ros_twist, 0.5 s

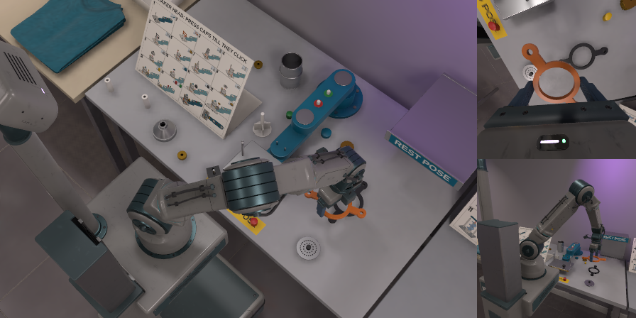R 424 -290 162, -1 -1 -100, 98 -20 0, 91. Base. Camera -160 -522 1555, 32 33 -89, 68 -73 -3

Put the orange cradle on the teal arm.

twist: {linear: {x: -0.006, y: 0.236, z: 0.056}, angular: {x: 0.00, y: -0.01, z: -0.33}}
gripper: {position: 0.081}
cmd_vel: {linear: {x: 0.000, y: 0.000}, angular: {z: 0.000}}
